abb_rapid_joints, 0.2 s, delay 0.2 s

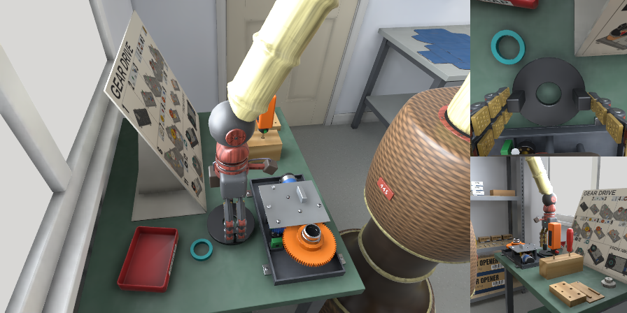R joints 0 34 34 85 1 27 3, 609 0 39, 0 0 -100, -6 -100 0, 111. Torso joints 258. Base. Camera 685 394 617, -15 -71 -69, -98 19 2
MoveAbsJ [0.2,33.6,33.8,85.1,0.5,27.3,2.7], vmax, fine, tool0;
g_MoveTo 111.0;
Set_torso [258.1];
Set_base [0.0,0.0,0.0];

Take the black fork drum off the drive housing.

MoveAbsJ [0.1,34.6,34.0,84.5,0.4,26.8,2.9], vmax, fine, tool0;
g_MoveTo 121.2;
